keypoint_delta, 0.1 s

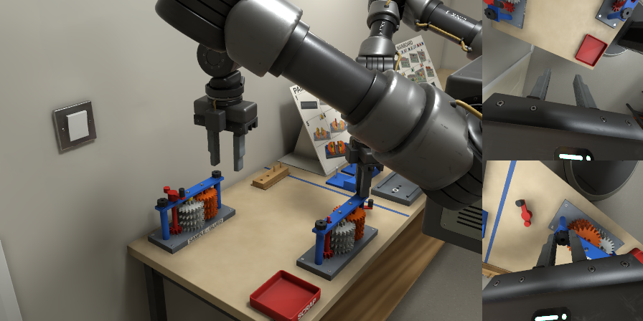R 287 561 1024, 0 100 0, 12 0 -99, 24. L -34 389 827, 0 100 0, 87 0 -50, 41. Base. Camera 1487, -1 42 91, 100 2 0

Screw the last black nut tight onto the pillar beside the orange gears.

R500500500498500514501500487 L500500500504500498496500503
